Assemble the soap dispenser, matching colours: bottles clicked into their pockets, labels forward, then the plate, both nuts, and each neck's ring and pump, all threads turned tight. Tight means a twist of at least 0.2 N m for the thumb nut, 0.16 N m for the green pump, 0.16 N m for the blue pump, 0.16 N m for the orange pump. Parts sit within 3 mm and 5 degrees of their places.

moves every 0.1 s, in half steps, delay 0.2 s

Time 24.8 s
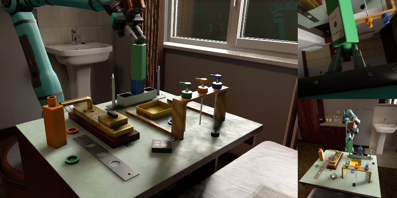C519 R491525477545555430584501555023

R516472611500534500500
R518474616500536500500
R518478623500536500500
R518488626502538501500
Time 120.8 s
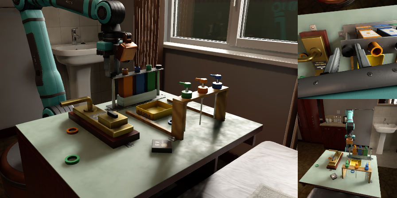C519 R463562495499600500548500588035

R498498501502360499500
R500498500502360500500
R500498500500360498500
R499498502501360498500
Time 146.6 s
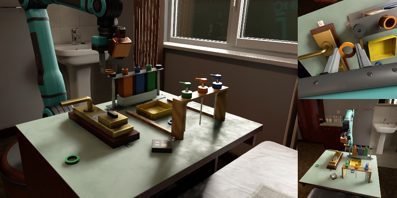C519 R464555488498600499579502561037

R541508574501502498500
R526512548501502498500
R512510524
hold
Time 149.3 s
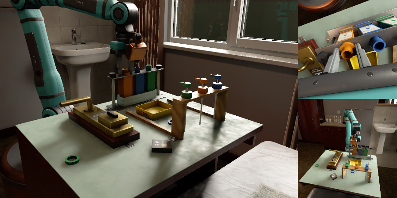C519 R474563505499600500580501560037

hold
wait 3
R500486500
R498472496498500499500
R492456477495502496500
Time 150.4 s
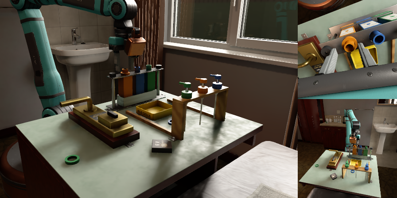C519 R473557500502600497581501559053

R470518372476502482500
R468526371474502481500
R467528368473502483500
R467528368473504483500
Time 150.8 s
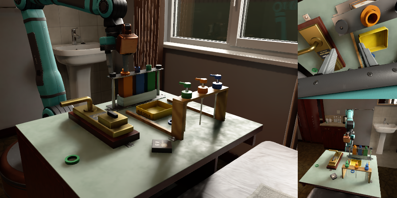C519 R469558480511598485581500558053

R468528369473504483500
R467528369473504483500
R469528369473502483500
R469528369474502482500
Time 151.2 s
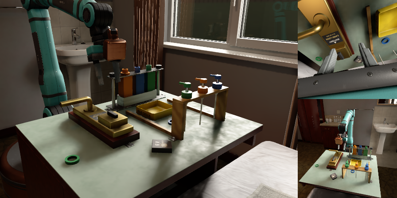C519 R464563457520593471582500557053

R468528369474502482500
R466526368474504482500
R466526368472504484500
R467526370472504484500
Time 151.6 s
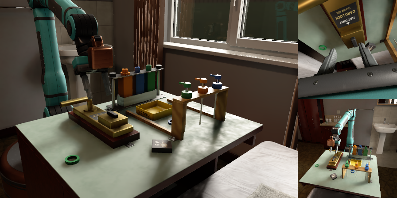C519 R459568435529586458583499556053

R467528372472504484500
R468536378474504485500
R471546388477502485500
R476562408480502487500
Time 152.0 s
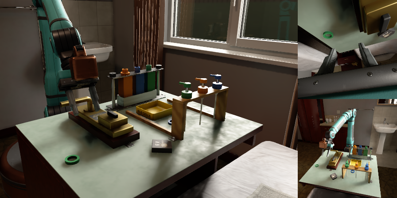C519 R454572413536575445584500555053

R481574430484502492500
R486570452489504495500
R491558470492502497500
R494536484
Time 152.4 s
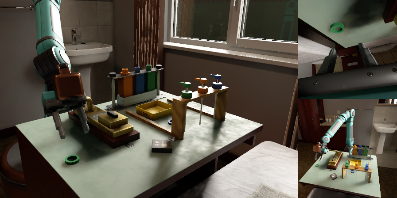C519 R450583398541566437584500554053

hold
hold
hold
hold
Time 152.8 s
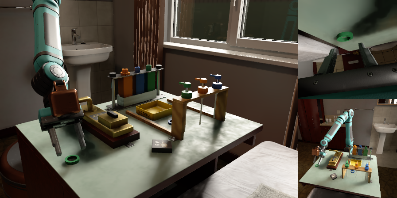C519 R449589395541565435585500553053

hold
hold
hold
R502496504
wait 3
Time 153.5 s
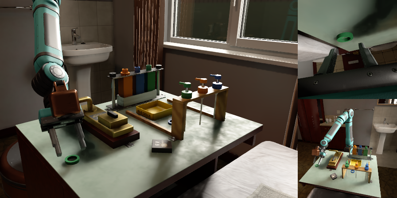C519 R449589395541565435585500553053

R499506502
R497514501
R497524501
R497526501498500499500
R499524502
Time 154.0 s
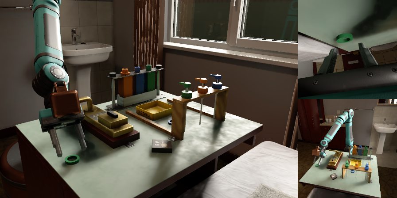C519 R449591395541565435585500553053

R499516502
hold
R501502503
hold
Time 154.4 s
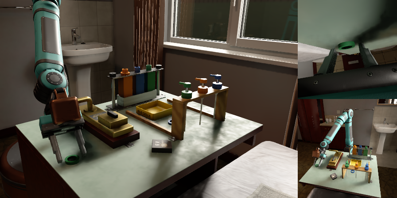C519 R449595395541564435585500553053

R502498501500500500460
R500498500500500500460
R500498500500500500460
R499498502500500500490
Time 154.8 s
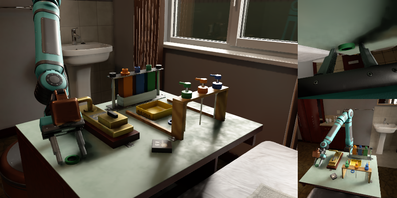C519 R449595395541564435585500553037

R501498503500500500490
R501498503500500500490
hold
R499498502
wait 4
R500482504
R502464508
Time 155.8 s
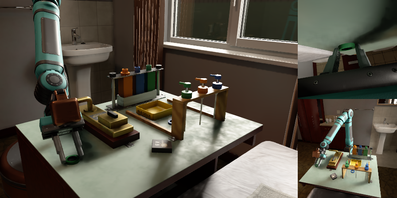C519 R449595395541564435585500553036

R505432518500498500500
R511408528500496500500
R518394550500492500500
R527400570500488500500
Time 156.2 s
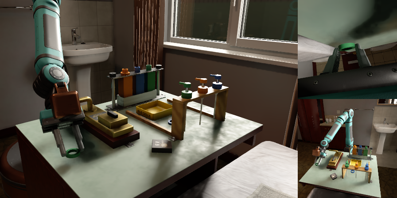C519 R450586397542564436584500554036

R536418591500484500500
R543438607500482500500
R547456620500480500500
R550466629500478497500
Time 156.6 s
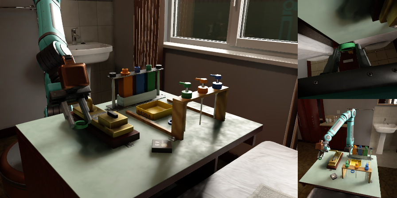C519 R455572410546564439580500561036

R551470631501476498500
R551472631501476498500
R551472631500476500500
R551472631500478500500
